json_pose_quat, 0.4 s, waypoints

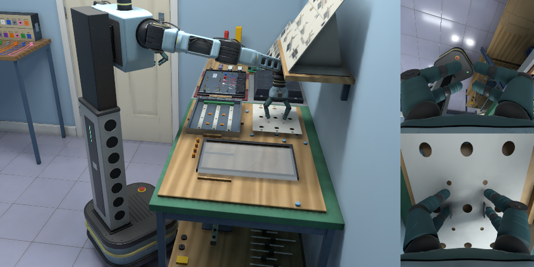R 533 -481 56, -14 -15 -98, -71 71 0, 55, tips 19 -36 131, 19 36 131, -19 40 131, -19 -40 131. L 373 289 113, 0 0 -100, 86 -51 0, 15, tips 19 16 109, 19 -15 109, -19 -15 109, -19 16 109. Base. Camera -683 -1479 777, 54 70 -47, 79 -61 2
{"right": {"position": [0.533, -0.481, 0.056], "rotation": [0.096, 0.380, -0.919, 0.041], "gripper": 0.055, "thumb": [0.019, -0.036, 0.131], "index": [0.019, 0.036, 0.131], "middle": [-0.019, 0.040, 0.131], "ring": [-0.019, -0.040, 0.131]}, "left": {"position": [0.373, 0.289, 0.113], "rotation": [0.000, -0.870, -0.493, 0.000], "gripper": 0.015, "thumb": [0.019, 0.016, 0.109], "index": [0.019, -0.015, 0.109], "middle": [-0.019, -0.015, 0.109], "ring": [-0.019, 0.016, 0.109]}, "base": [0.000, 0.000, 0.000]}

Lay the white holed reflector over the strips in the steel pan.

{"right": {"position": [0.487, -0.441, 0.084], "gripper": 0.056, "thumb": [0.019, -0.037, 0.131], "index": [0.019, 0.036, 0.132], "middle": [-0.019, 0.033, 0.130], "ring": [-0.019, -0.031, 0.130]}, "left": {"rotation": [0.000, -0.870, -0.493, -0.001], "middle": [-0.019, -0.016, 0.109]}}
